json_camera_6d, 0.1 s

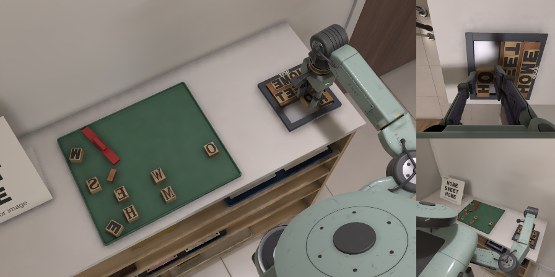R 293 -123 1354, 0 46 89, -48 -78 40, 35. Base. Camera 1226, -1 -45 -89
{"arm": {"position": [0.293, -0.123, 1.354], "rotation": [-0.876, 0.428, -0.223, -0.483, -0.779, 0.400], "gripper": 0.035}, "base": [0.000, 0.000, 0.000]}

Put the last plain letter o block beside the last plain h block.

{"arm": {"position": [0.308, -0.127, 1.358], "rotation": [-0.879, 0.425, -0.215, -0.476, -0.779, 0.407], "gripper": 0.000}, "base": [0.000, 0.000, 0.000]}
